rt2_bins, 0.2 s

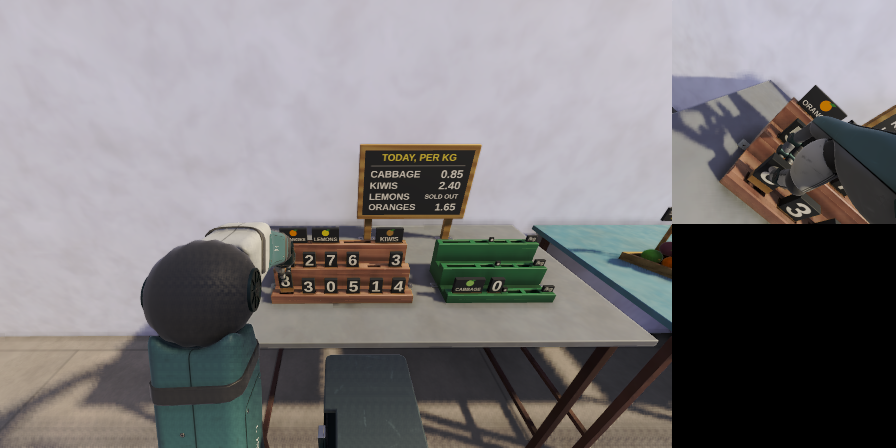R 100 -562 102, 3 -11 -99, 1 -99 11, 7, tips 15 36 124, 24 58 126, 6 58 124. Base. Head -90 28. Camera -60 82 630, 0 -88 -47, -100 0 0

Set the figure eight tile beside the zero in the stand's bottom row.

0 128 127 151 131 128 128 255 128 128 128 128 128 128 128 128 128 128 128 128 128 128
